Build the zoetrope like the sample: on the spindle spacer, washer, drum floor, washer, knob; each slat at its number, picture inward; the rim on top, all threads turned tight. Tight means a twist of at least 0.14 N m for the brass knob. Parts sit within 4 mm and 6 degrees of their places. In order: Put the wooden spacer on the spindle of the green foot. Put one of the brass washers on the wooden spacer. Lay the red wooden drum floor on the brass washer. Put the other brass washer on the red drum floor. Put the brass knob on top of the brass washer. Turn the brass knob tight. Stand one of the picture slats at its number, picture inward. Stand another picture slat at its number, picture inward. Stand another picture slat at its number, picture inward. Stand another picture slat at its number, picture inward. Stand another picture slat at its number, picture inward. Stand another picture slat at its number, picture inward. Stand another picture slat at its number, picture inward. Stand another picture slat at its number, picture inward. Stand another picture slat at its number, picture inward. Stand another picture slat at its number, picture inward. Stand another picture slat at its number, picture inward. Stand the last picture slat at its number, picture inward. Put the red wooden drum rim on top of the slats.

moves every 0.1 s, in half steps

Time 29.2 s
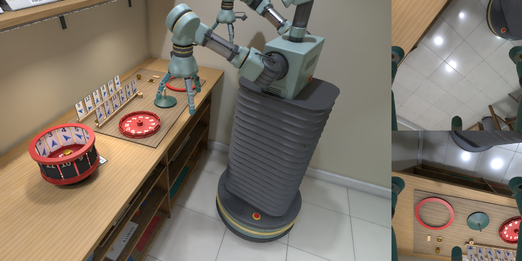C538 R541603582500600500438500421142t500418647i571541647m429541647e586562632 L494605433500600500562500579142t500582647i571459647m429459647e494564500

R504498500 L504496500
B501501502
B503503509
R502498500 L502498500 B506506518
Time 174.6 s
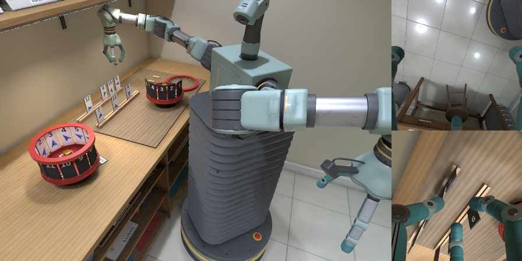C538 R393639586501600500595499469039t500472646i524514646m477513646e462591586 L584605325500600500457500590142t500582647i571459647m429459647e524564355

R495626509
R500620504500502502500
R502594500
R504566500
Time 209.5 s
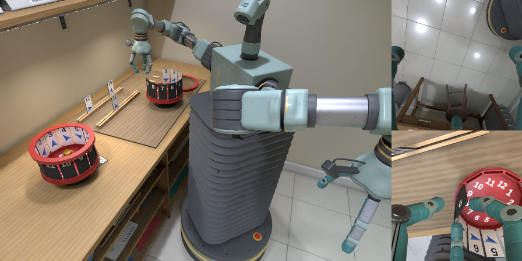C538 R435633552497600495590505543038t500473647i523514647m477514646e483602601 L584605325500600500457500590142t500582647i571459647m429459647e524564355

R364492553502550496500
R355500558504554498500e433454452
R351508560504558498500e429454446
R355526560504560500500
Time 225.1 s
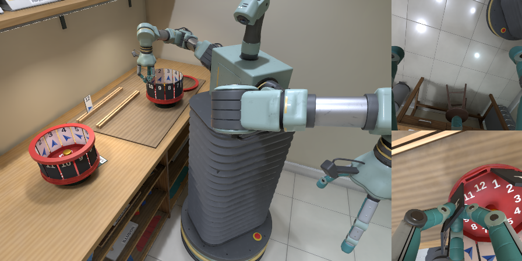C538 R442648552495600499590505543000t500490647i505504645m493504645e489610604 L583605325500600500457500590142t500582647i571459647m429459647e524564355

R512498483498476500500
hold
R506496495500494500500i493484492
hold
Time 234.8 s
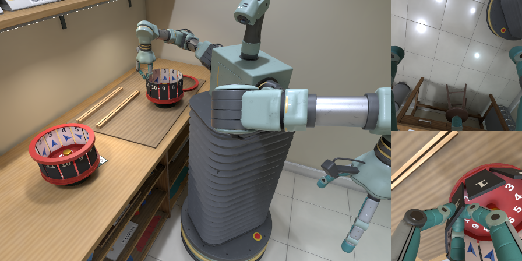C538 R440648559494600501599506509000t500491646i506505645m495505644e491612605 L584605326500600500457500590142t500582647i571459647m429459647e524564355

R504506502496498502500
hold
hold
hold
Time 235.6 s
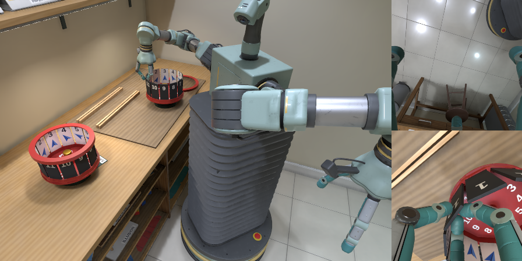C538 R440649559493600500599507509019t500480646i514509644m486509645e492613605 L584605325500600500457500590142t500582647i571459647m429459647e524564355

R502484500t500480501i520510503m480510503
R502470500t500491500i510506501m489506501
R504446502
R507426505500498500500i501501500
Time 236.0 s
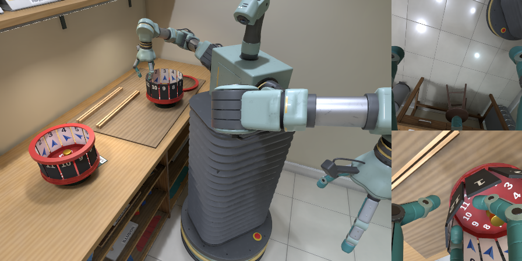C538 R440644559493600500599507509050t500467646i528517646m471516646e492612605 L584605325500600500457500590142t500582647i571459647m429459647e524564355

R514420517500494500500e494466501
R523428536500490500500e515468509
R542450564502482498500e552476521
R559472593502474498500e591480532
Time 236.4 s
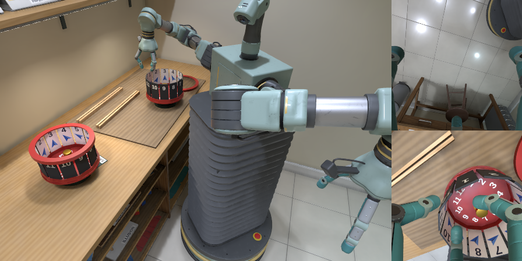C538 R444634566494600500599506515050t500467646i528517646m471517646e494607606 L584605325500600500457500590142t500582647i571459647m429459647e524564355

R575488616502466496500e628472536 Le498500502
R585500631504460496500e654458532 Le498500502
R585520633504456496500e663452523
R580544627504452498500
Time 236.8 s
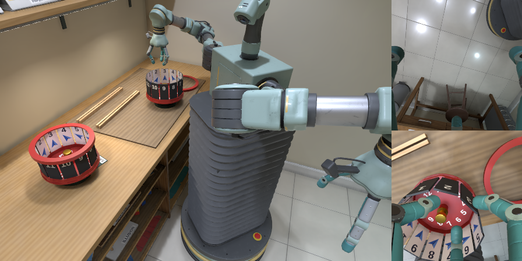C538 R457635585496600499593504536050t500467646i528517646m471517646e516603611 L584604326500600500457500590142t500582647i571459647m429459647e524564355

R568580606504452498500
R556610587502452496500
R545634568502454496500e572540493
R537644555502458496500e550552493
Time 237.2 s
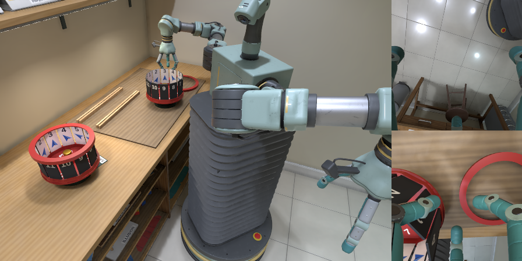C538 R465649598498600500583501556050t500467646i528517646m471517646e533603611 L584605325500600500457500590142t500582647i571459647m429459647e524564355

R530634541502464498500e540550494
R523616532502470498500e524546494
R516588519500478500500e518532496
R511558511e510522497
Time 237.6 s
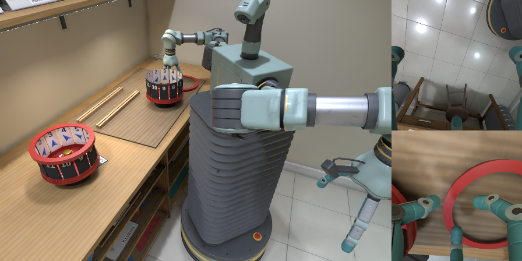C538 R469670604500600500570500571050t500467646i528517646m471517646e538610610 L584605325500600500457500590142t500582647i571459647m429459647e523564355

R507534505500494500500e502516498
Re502506500
hold
hold
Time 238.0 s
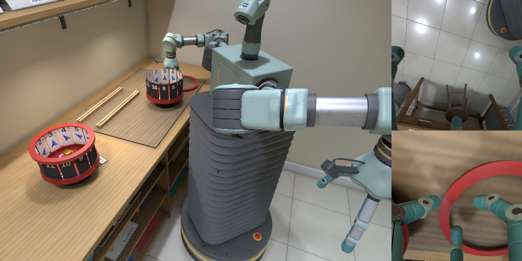C538 R469674605500600500569500572050t500467646i528517646m471517646e539612610 L584605325500600500457500590142t500582647i571459647m429459647e524564355

hold
hold
R502506498
R500518498
R500534498
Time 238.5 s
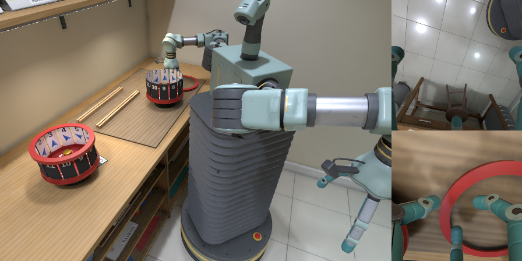C538 R469675604500600500569500572050t500467646i528517646m471517646e539612610 L584605325500600500457500590142t500582647i571459647m429459647e524564355

R498544498e494528497
R500544500
R502538500
R502524500
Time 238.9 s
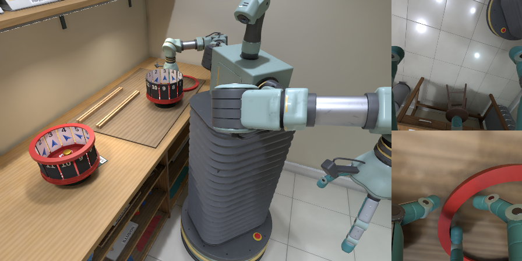C538 R468682604500600500569500572050t500467646i528517646m471517646e538616610 L584604325500600500457500590142t500582647i571459647m429459647e523564355

hold
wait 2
R502498500
hold
Rt500503500i497498500m503498500
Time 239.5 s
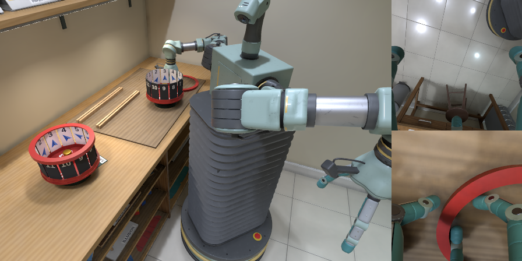C538 R468683604500600500569500572050t500467646i528517646m471517646e538617610 L584605325500600500457500590142t500582647i571459647m429459647e523564355

Rt500511500i490494500m510494500
Rm510494500
Rt500511500i490494500m510494500
Rt500501500i499499499m502499499
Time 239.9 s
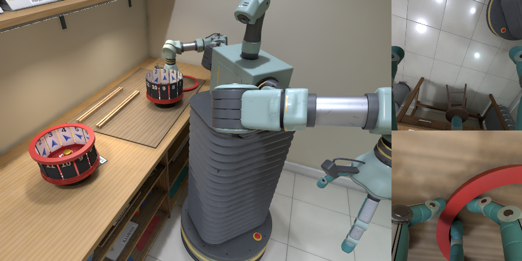C538 R468683604500600500569500572031t500476647i519512647m480512647e538617610 L584605325500600500457500590142t500582647i571459647m429459647e523564355

Rt500504498i495496497m505497497
Rt500508496i491493494m509493494
Rt500510495i489492494m511492494
Rt500512495i491493495m510492495
